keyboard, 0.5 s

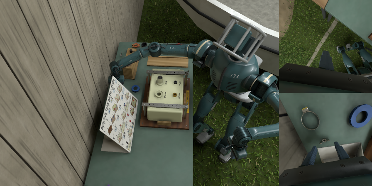R -274 1538 1273, 0 98 -21, 100 0 -4, 58. L 373 1302 615, 0 100 0, -21 0 98, 0. Base. Camera 1593, -6 78 63, 100 8 0

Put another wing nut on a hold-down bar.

R> a2 f10 q6
